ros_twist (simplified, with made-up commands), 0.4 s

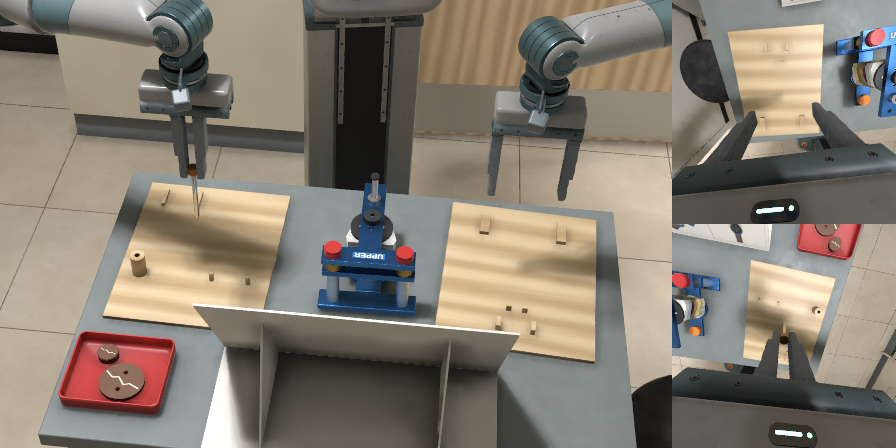R 515 -329 216, 0 -1 -100, -17 -98 1, 14. L 570 180 193, 0 0 -100, -18 -98 0, 96. Base. Camera 1819 -236 1342, -72 7 -69, 8 100 1

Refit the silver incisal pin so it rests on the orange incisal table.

right_twist: {linear: {x: -0.032, y: 0.221, z: 0.044}, angular: {x: 0.00, y: 0.00, z: 0.00}}
right_gripper: {position: 0.000}
left_twist: {linear: {x: 0.000, y: 0.000, z: 0.000}, angular: {x: 0.00, y: 0.00, z: 0.00}}
left_gripper: {position: 0.096}
cmd_vel: {linear: {x: 0.000, y: 0.000}, angular: {z: 0.000}}
